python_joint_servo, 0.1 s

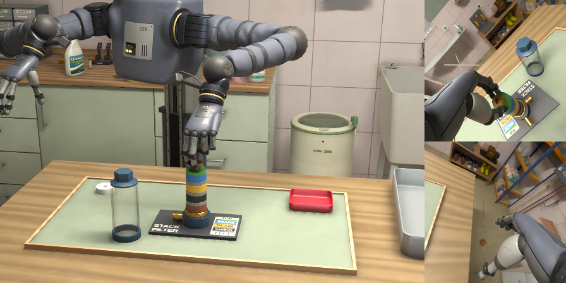R joints 81 15 -71 92 -134 94 -112, 593 8 241, 0 0 -100, 100 0 0, 96, tips 15 -12 123, 21 106 124, 4 106 125, -13 107 122, -28 104 102. L joints 99 86 -103 94 73 -52 29, 526 540 179, -1 0 -100, -97 -25 1, 23, tips 15 -28 124, 24 -66 125, 7 -65 125, -10 -41 57, -22 -41 52. Torso joints 746. Base. Camera 1605 1353 693, -77 -55 -33, -58 81 0
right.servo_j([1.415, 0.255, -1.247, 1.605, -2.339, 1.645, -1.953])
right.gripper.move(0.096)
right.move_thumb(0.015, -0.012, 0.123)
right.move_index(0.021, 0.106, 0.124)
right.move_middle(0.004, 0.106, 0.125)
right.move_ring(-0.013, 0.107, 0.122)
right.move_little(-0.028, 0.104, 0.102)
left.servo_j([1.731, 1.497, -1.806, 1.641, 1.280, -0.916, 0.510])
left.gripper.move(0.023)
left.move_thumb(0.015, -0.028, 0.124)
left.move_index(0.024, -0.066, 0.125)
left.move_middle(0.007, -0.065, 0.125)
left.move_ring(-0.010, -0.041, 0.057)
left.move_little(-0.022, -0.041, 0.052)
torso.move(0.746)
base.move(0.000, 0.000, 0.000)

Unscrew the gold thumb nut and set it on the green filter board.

right.servo_j([1.407, 0.255, -1.242, 1.606, -2.347, 1.646, -1.956])
left.servo_j([1.806, 1.439, -1.900, 1.700, 1.040, -1.103, 1.055])
left.gripper.move(0.008)
left.move_thumb(0.017, -0.042, 0.120)
left.move_index(0.023, -0.060, 0.123)
left.move_middle(0.006, -0.058, 0.123)
left.move_ring(-0.010, -0.041, 0.056)
left.move_little(-0.022, -0.042, 0.051)
torso.move(0.747)
